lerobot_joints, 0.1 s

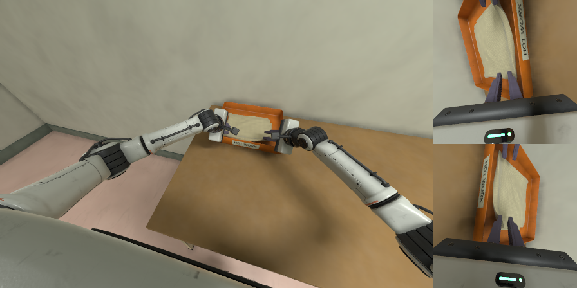R joints 50 26 -57 77 42 -45 -53, 688 -86 855, 65 37 -66, 72 -3 69, 17. L joints 53 24 -62 81 27 -58 -41, 681 109 854, 69 -14 -71, -72 3 -70, 17. Torso joints 375. Base. Head 15 48. Camera 146 20 1342, 65 17 -74, 26 -97 0
{"right_j1.pos": 50.1, "right_j2.pos": 25.5, "right_j3.pos": -56.8, "right_j4.pos": 76.6, "right_j5.pos": 42.0, "right_j6.pos": -45.0, "right_j7.pos": -53.4, "right_grip.pos": 13, "left_j1.pos": 52.8, "left_j2.pos": 24.4, "left_j3.pos": -62.0, "left_j4.pos": 80.7, "left_j5.pos": 26.9, "left_j6.pos": -58.0, "left_j7.pos": -40.6, "left_grip.pos": 13, "t1.pos": 374.6, "forward.pos": 0.0, "left.pos": 0.0, "turn_left.pos": 0.0, "pan.pos": 15.0, "tilt.pos": 47.9}

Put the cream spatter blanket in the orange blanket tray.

{"right_j1.pos": 49.9, "right_j2.pos": 27.0, "right_j3.pos": -56.3, "right_j4.pos": 80.6, "right_j5.pos": 41.3, "right_j6.pos": -47.4, "right_j7.pos": -51.6, "right_grip.pos": 13, "left_j1.pos": 52.7, "left_j2.pos": 25.9, "left_j3.pos": -61.6, "left_j4.pos": 84.8, "left_j5.pos": 27.1, "left_j6.pos": -60.7, "left_j7.pos": -39.7, "left_grip.pos": 13, "t1.pos": 374.6, "forward.pos": -0.1, "left.pos": 0.0, "turn_left.pos": 0.0, "pan.pos": 14.9, "tilt.pos": 47.9}
